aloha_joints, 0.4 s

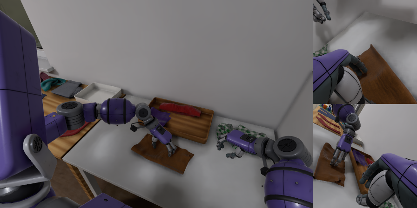R joints 80 69 -34 76 121 -75 -64, 540 -372 931, 15 27 -95, 48 82 31, 23, tips 15 28 124, 24 66 125, 6 65 125, -10 40 66. L joints 111 10 -91 68 106 -55 -46, 536 -111 807, 0 0 -100, 8 100 0, 70, tips 15 -4 125, 24 -89 126, 6 -89 125, -10 -41 66. Torso joints 341. Base. Camera 85 -304 1468, 71 34 -61, 41 -91 -3
[1.933, 0.183, -1.586, 1.195, 1.851, -0.955, -0.798, 0.73, 0.015, -0.004, 0.125, 0.024, -0.089, 0.126, 0.006, -0.089, 0.125, -0.010, -0.041, 0.066, 1.391, 1.208, -0.585, 1.325, 2.110, -1.306, -1.117, 0.24, 0.015, 0.028, 0.124, 0.024, 0.066, 0.125, 0.006, 0.065, 0.125, -0.010, 0.040, 0.066, 0.341, 0.000, 0.000, 0.000]

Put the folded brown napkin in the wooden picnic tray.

[1.920, 0.178, -1.577, 1.181, 1.857, -0.957, -0.829, 0.73, 0.015, -0.004, 0.125, 0.024, -0.089, 0.126, 0.006, -0.089, 0.125, -0.010, -0.041, 0.066, 1.391, 1.208, -0.585, 1.325, 2.110, -1.306, -1.117, 0.24, 0.015, 0.028, 0.124, 0.024, 0.066, 0.125, 0.005, 0.065, 0.126, -0.010, 0.040, 0.066, 0.341, 0.000, 0.000, 0.000]
